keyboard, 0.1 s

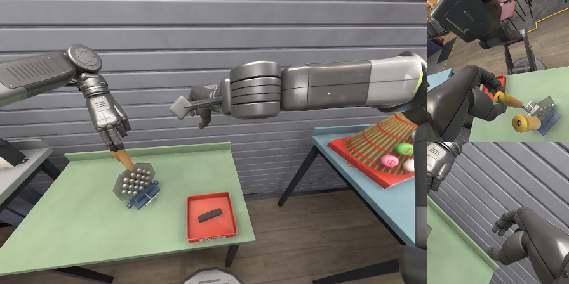R -40 223 350, -22 91 34, -41 -41 82, 30, tips 15 24 125, 24 69 125, 6 69 125, -10 40 66, -22 39 59. L -290 300 328, 1 100 0, -58 0 81, 18, tips 16 -30 124, 24 -64 125, 6 -62 125, -10 -43 56, -22 -42 51. Base. Camera 626, 0 66 75, 100 0 0

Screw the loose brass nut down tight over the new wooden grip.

L> w1 x14 thumb 1 7 2 index 1 -3 1 middle 0 -3 2
